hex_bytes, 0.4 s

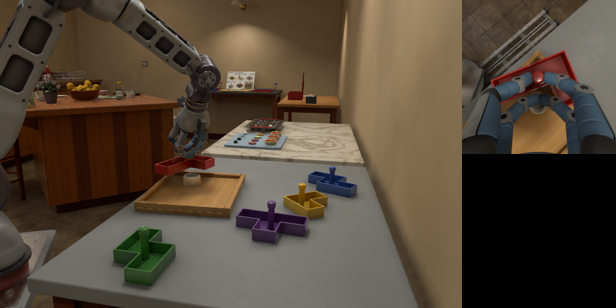R -132 255 1089, -24 91 34, 80 0 60, 13, tips 18 -15 145, 18 14 145, -18 5 142, -18 -5 142. Camera 360, 0 23 97, 100 0 0

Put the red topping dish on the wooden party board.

77D71D7BB96D8074FEFFF800800800800800800800800800800800800
